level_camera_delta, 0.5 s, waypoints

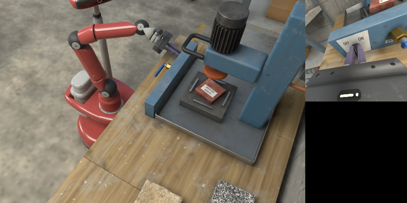R 133 929 978, 82 37 -43, -50 12 -86, 10. Camera 1849, 0 81 59, 100 -1 0

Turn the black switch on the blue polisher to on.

R498501497538500478490
